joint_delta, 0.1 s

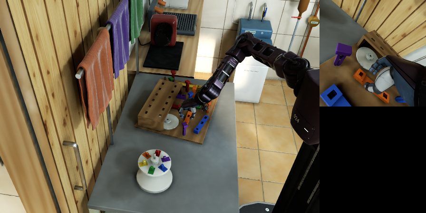R joints 61 83 -100 111 22 -50 97, 402 -409 50, 1 0 -100, 85 -53 1, 29, tips 13 19 104, 20 61 105, 5 61 104, -9 34 55, -18 33 50. Torso joints 752. Base. Camera 819 679 1093, -19 -74 -65, -97 23 2

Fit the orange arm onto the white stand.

R500499500500500499500506t500496501i500503501m500503501r500500500l500500501 B500500500
